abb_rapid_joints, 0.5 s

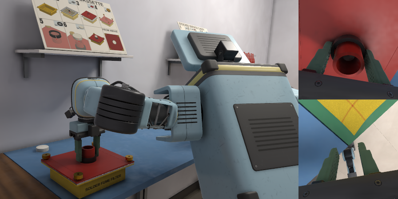R joints 132 51 -88 130 -80 94 -96, 397 -199 91, 0 -1 -100, -9 -100 1, 35. L joints 109 140 -73 138 103 -87 27, 161 522 89, 0 0 -100, 46 -89 0, 57. Torso joints 305. Base. Camera -659 612 410, 93 -34 -15, -34 -94 4
T_ROB_R: MoveAbsJ [132.0,51.1,-87.5,129.6,-80.0,94.1,-96.2], vmax, fine, tool0;
T_ROB_R: g_MoveTo 35.5;
T_ROB_L: MoveAbsJ [109.0,140.0,-72.9,137.7,103.1,-86.6,26.6], vmax, fine, tool0;
T_ROB_L: g_MoveTo 57.1;
Set_torso [305.4];
Set_base [0.0,0.0,0.0];

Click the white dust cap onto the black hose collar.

T_ROB_L: MoveAbsJ [108.6,140.1,-70.9,137.3,104.6,-87.7,26.5], vmax, fine, tool0;
T_ROB_L: g_MoveTo 70.1;
Set_base [0.0,-0.2,0.0];
